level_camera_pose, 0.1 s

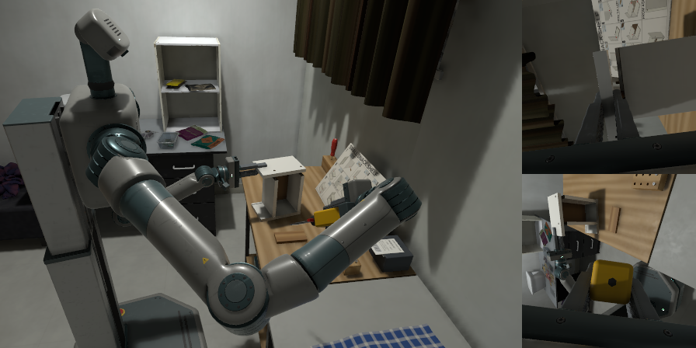R 204 516 684, -26 69 67, 11 71 -69, 42. L 39 674 1237, 93 0 37, 0 100 0, 16. Base. Camera 909, 2 50 87, 100 -4 0
R551629421474569567511571431042 L510669559593500537500600500016 B500500500

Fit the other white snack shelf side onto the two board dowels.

R551629421474569567511571431032 L510669559593499537501600500000
